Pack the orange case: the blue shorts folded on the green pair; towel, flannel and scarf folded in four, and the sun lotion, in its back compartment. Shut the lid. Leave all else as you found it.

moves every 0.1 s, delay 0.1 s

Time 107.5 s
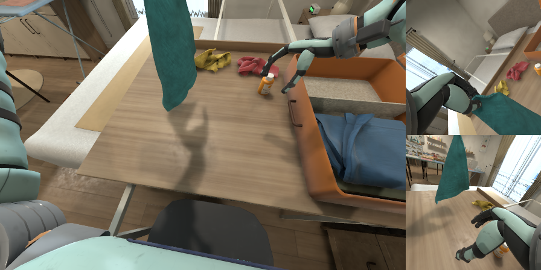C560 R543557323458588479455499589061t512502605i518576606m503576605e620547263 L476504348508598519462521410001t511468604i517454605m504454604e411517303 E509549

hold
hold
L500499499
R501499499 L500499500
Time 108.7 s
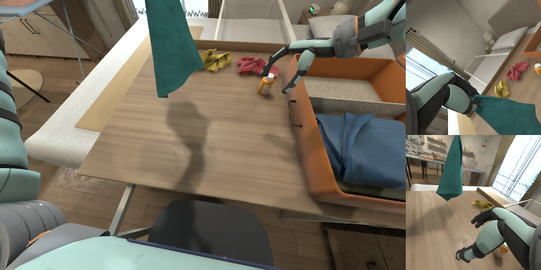C560 R543557323458588479455499589061t512502605i518576606m503576605e620547263 L476505348508598519461521410001t511468604i517454605m504454604e411517304 E509549

hold
hold
hold
hold
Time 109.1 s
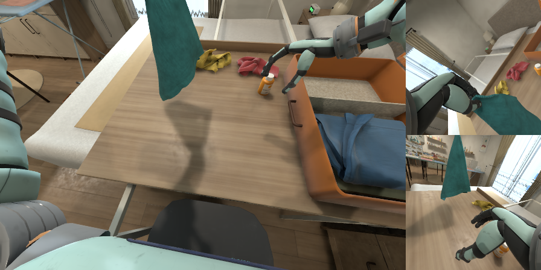C560 R543557323458588479455499589061t512502605i518576606m503576605e620547263 L476505348508598519461521410001t511468604i517454605m504454604e411517304 E509549

hold
hold
hold
hold
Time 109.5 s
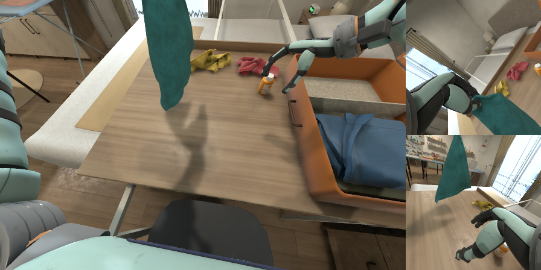C560 R543557323458588479455499589061t512502605i518576606m503576605e620547263 L476505348508598519461521410001t511468604i517454605m504454604e411517304 E509549

hold
hold
hold
hold
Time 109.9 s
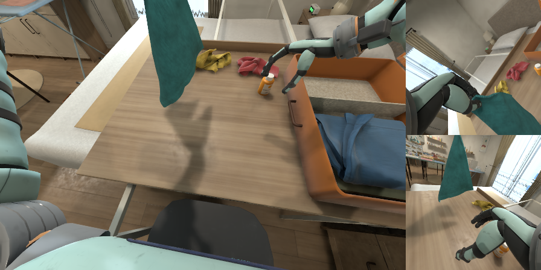C560 R543557323458588479455499589061t512502605i518576606m503576605e620547263 L476505348508598519461521410001t511468604i517454605m504454604e411517304 E509549

hold
hold
hold
hold
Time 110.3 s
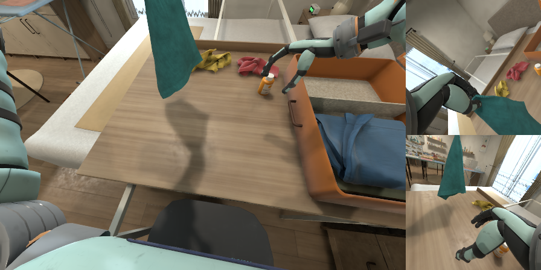C560 R543557323458588479455499589061t512502605i518576606m503576605e620547263 L476505348508598519461521410001t511468604i517454605m504454604e411517304 E509549

hold
hold
hold
hold
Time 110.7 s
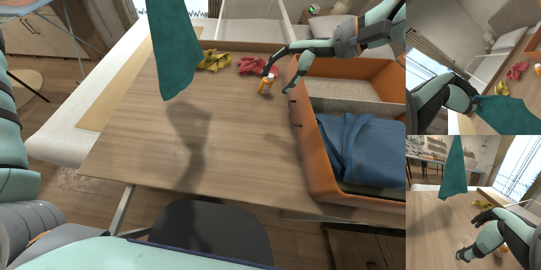C560 R543557323458588479455499589061t512502605i518576606m503576605e620547263 L476505348508598519461521410001t511468604i517454605m504454604e411517304 E509549

hold
hold
hold
hold
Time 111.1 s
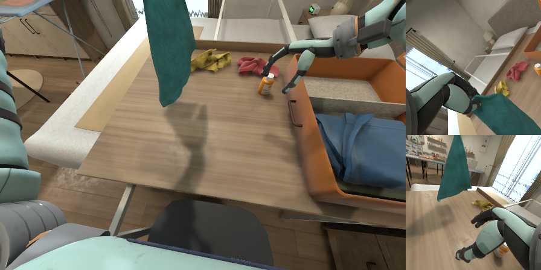C560 R543557323458588479455499589061t512502605i518576606m503576605e620547263 L476505348508598519461521410001t511468604i517454605m504454604e411517304 E509549

hold
hold
hold
hold
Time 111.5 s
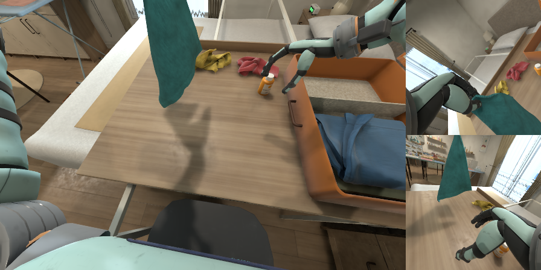C560 R543557323458588479455499589061t512502605i518576606m503576605e620547263 L476505348508598519461521410001t511468604i517454605m504454604e411517304 E509549

hold
hold
hold
hold
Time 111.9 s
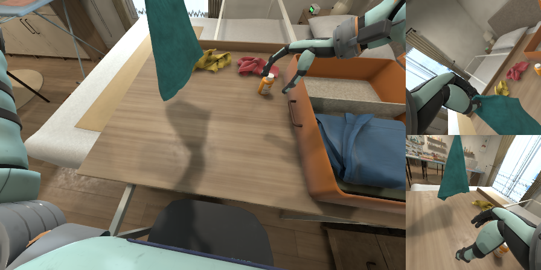C560 R543557323458588479455499589061t512502605i518576606m503576605e620547263 L476505348508598519461521410001t511468604i517454605m504454604e411517304 E509549

hold
hold
hold
hold
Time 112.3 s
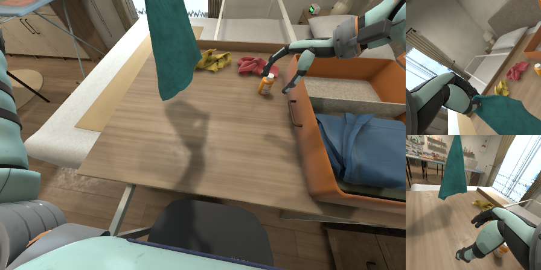C560 R543557323458588479455499589061t512502605i518576606m503576605e620547263 L476505348508598519461521410001t511468604i517454605m504454604e411517304 E509549

hold
hold
hold
hold
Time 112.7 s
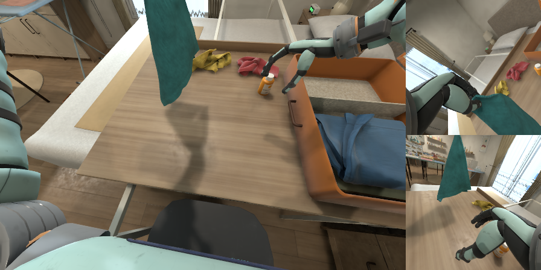C560 R543557323458588479455499589061t512502605i518576606m503576605e620547263 L476505348508598519461521410001t511468604i517454605m504454604e411517304 E509549

hold
hold
hold
hold
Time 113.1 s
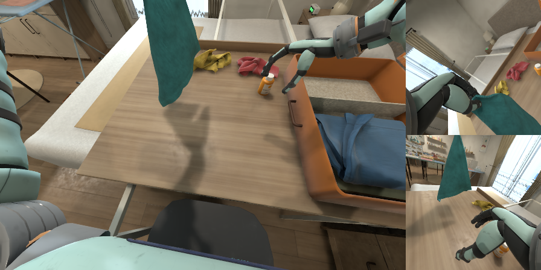C560 R543557323458588479455499589061t512502605i518576606m503576605e620547263 L476505348508598519461521410001t511468604i517454605m504454604e411517304 E509549

hold
hold
hold
hold
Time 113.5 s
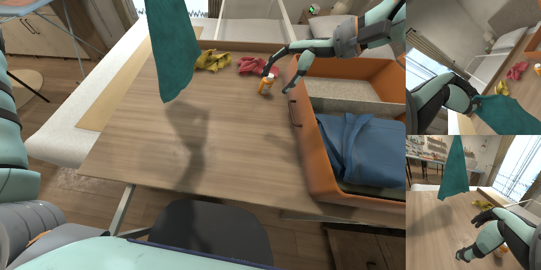C560 R543557323458588479455499589061t512502605i518576606m503576605e620547263 L476505348508598519461521410001t511468604i517454605m504454604e411517304 E509549

hold
hold
hold
hold
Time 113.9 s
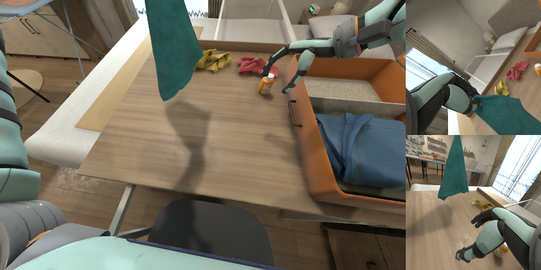C560 R543557323458588479455499589061t512502605i518576606m503576605e620547263 L476505348508598519461521410001t511468604i517454605m504454604e411517304 E509549

hold
hold
hold
hold
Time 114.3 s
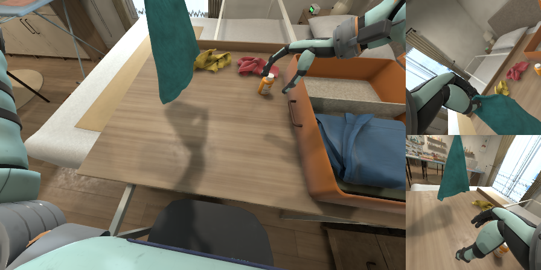C560 R543557323458588479455499589061t512502605i518576606m503576605e620547263 L476505348508598519461521410001t511468604i517454605m504454604e411517304 E509549

hold
hold
hold
hold
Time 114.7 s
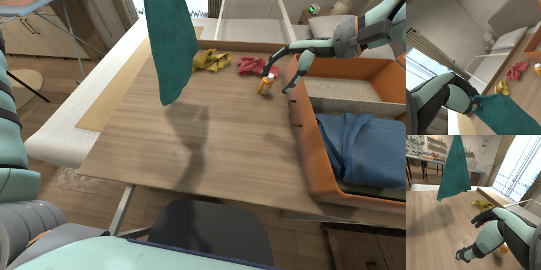C560 R543557323458588479455499589061t512502605i518576606m503576605e620547263 L476505348508598519461521410001t511468604i517454605m504454604e411517304 E509549

hold
hold
hold
hold
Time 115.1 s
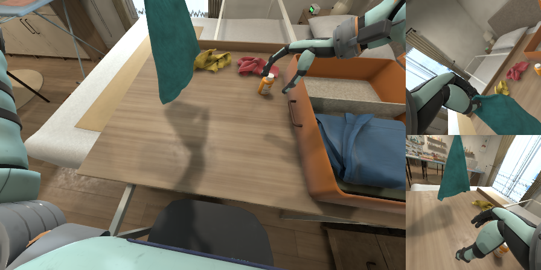C560 R543557323458588479455499589061t512502605i518576606m503576605e620547263 L476505348508598519461521410001t511468604i517454605m504454604e411517304 E509549

hold
hold
hold
hold
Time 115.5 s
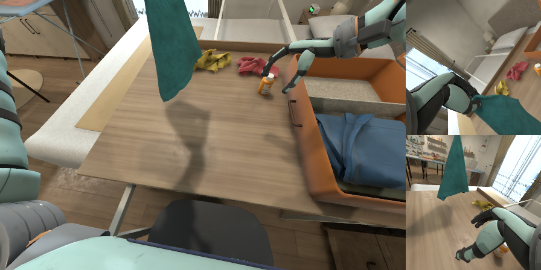C560 R543557323458588479455499589061t512502605i518576606m503576605e620547263 L476505348508598519461521410001t511468604i517454605m504454604e411517304 E509549

hold
hold
hold
hold
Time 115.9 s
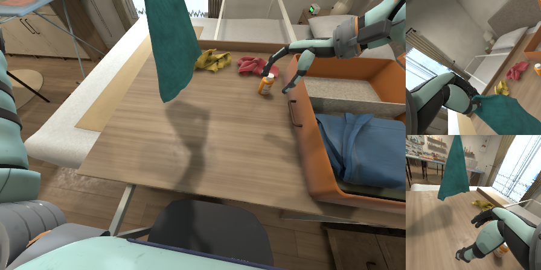C560 R543557323458588479455499589061t512502605i518576606m503576605e620547263 L476505348508598519461521410001t511468604i517454605m504454604e411517304 E509549

hold
hold
hold
hold
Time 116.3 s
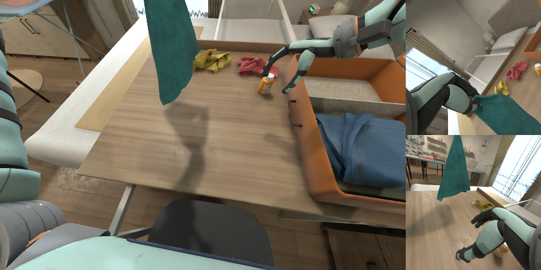C560 R543557323458588479455499589061t512502605i518576606m503576605e620547263 L476505348508598519461521410001t511468604i517454605m504454604e411517304 E509549

hold
hold
L506499503500502500500
L513499508500505500500
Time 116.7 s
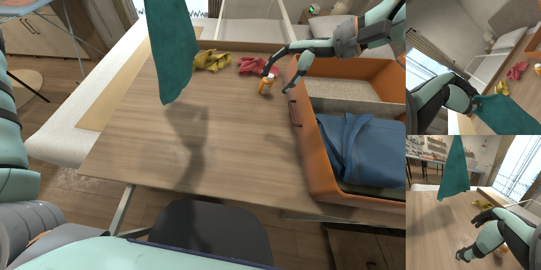C560 R543557323458588479455499589061t512502605i518576606m503576605e621547263 L476505348509598519461521410001t511468604i517454605m504454604e411517304 E509549

L520500513500507500500
L525501515501508500500
L527501516501509500500
L526501516501509499500
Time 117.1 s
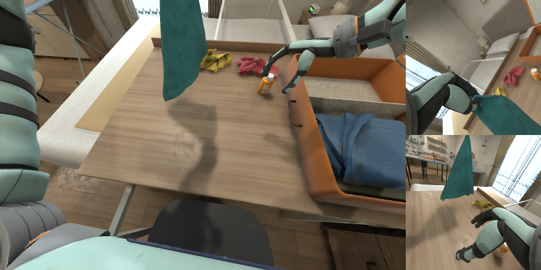C560 R543557323458588479455499589061t512502605i518576606m503576605e620547263 L487506356511598518450521416001t511468604i517454605m504454604e423520308 E509549

L526502515502509499500
L526503515502509499500
L526504515501509499500
L526505515501508500500
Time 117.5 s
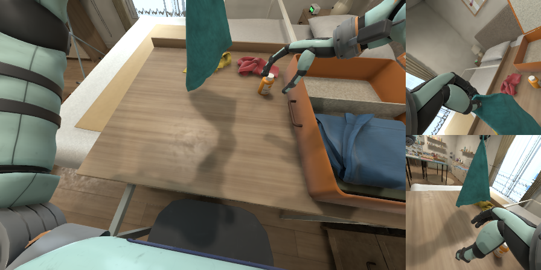C560 R543557323458588479455499589061t512502605i518576606m503576605e620547263 L498507362514598517440522423001t512468604i517453605m504454604e431521311 E509549

R499499499 L526505515501507500500
L525507514502507499500
L521511512502508498500
L515516509501509498500
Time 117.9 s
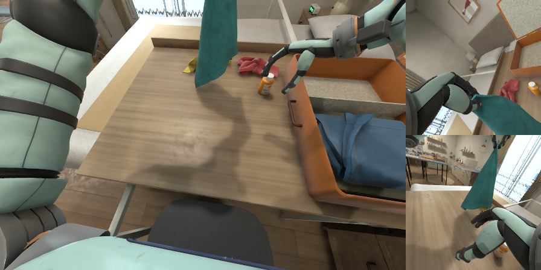C560 R543557323458588479455499589061t512502605i518576606m503576605e620547263 L510512370517597516430524432001t512468604i517453605m504454604e445523312 E509549

L500520501501506499500
L485521494501503499500
L477521490
L475520488500501499500
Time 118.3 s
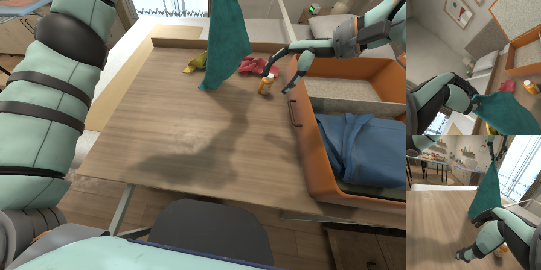C560 R543557323458588479455499589061t512502605i518576606m503576605e620547263 L507521369519597516427525437001t512468604i517453605m504454604e438533314 E509549

L475520488500501500500
L476519488500501500500
L477519487500501499500
L477520487500501499500
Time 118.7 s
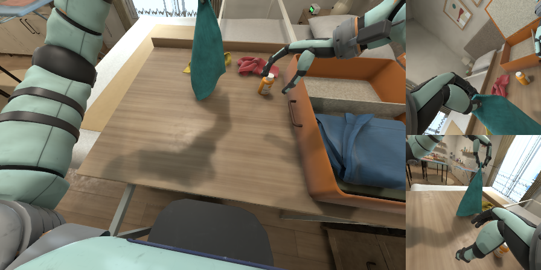C560 R543557323458588479455499589061t512502605i518576606m503576605e620547263 L499530365520596517426526438001t512468604i517453605m504454604e428540313 E509549

L476520487500501499500e477524493
L476519487
L477518486500501500500
L477518486501502500500
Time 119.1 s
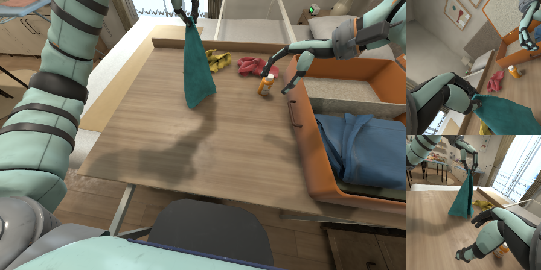C560 R543558323458588479455499589061t512502605i518576606m503576605e620548263 L487540359522596518426528439001t512468604i517453605m504454604e413553309 E509549

L477518486
L477518485500501499500
L478518485
L477519485500501499500
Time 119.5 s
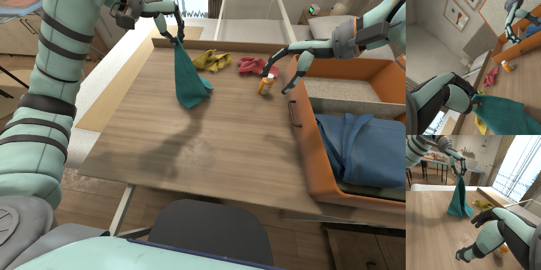C560 R543558323458588479455499589061t512502605i518576606m503576605e621548263 L478549353523595519425530441001t512468604i517453605m504454604e402561302 E509549

L477518485e481521481
L478518485501501499500
L478518485
L478518485500501499500
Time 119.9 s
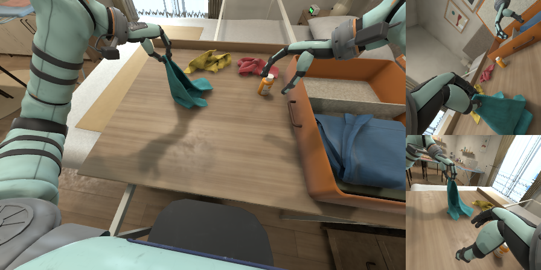C559 R543558323458588479455499589061t512502605i518576606m503576605e621548263 L468558347525595520425532442001t512468604i517453605m504454604e393570292 E509549

L478518485501501499500
L478518485501500498500
L478518485501500498500
L478518485e491521474
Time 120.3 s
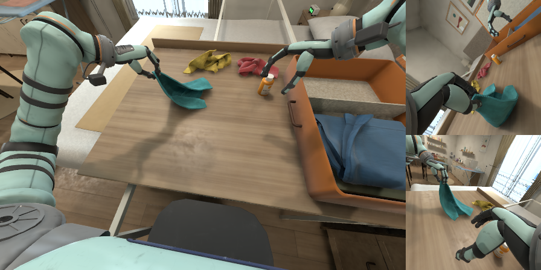C559 R543558324458588479455499589061t512502605i518576606m503576605e621548263 L458566341528593522426536443001t512468604i517453605m504454604e386578280 E509549

L478519485501501499500
L479519485
L479518485501500499500
L478518485501500499500
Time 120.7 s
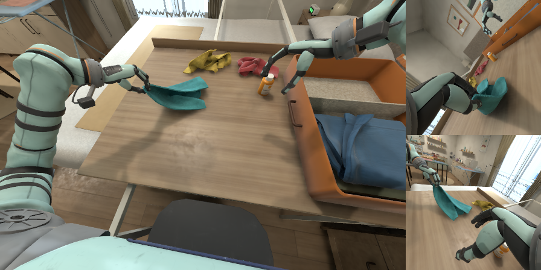C560 R543558323458588479455499589061t512502605i518576606m503576605e621548263 L450574335530593523426537445001t512467604i517453605m504454604e383585270 E509549

L478518485501501499500
L478519486501500498500
L478519486501500498500e504518471
L479518487e505516474
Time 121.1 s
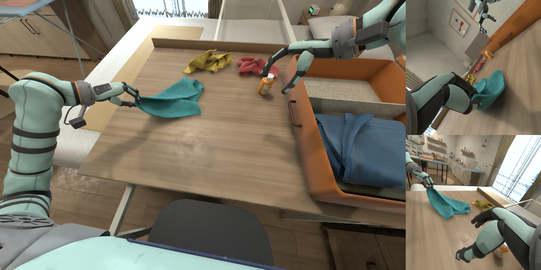C559 R543558324458588479455499589061t512502605i518576606m503576605e621548263 L439584329533591525427541446001t512467604i517453605m504454604e383595252 E509549

L484514489500500500500
L489509492500500499500
L494504496
hold
